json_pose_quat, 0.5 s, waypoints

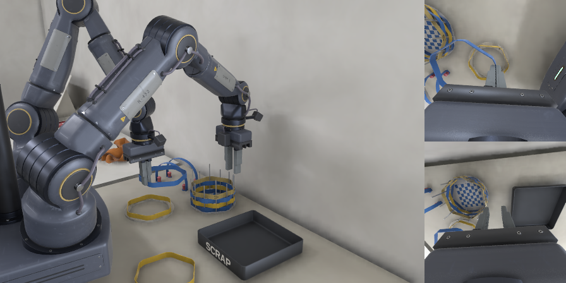R 560 -45 157, 0 0 -100, 11 -99 0, 27. L 333 79 121, 1 0 -100, -99 -12 -1, 0. Base. Camera -23 -924 576, 48 82 -31, 86 -51 -1
{"right": {"position": [0.560, -0.045, 0.157], "rotation": [0.002, 0.998, 0.056, -0.002], "gripper": 0.027}, "left": {"position": [0.333, 0.079, 0.121], "rotation": [0.002, -0.750, 0.662, -0.005], "gripper": 0.000}, "base": [0.000, 0.000, 0.000]}

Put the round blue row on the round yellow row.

{"right": {"position": [0.574, -0.008, 0.139], "rotation": [0.001, 0.998, 0.057, -0.001], "gripper": 0.028}, "left": {"position": [0.286, 0.094, 0.048], "rotation": [0.000, -0.749, 0.662, -0.001]}}
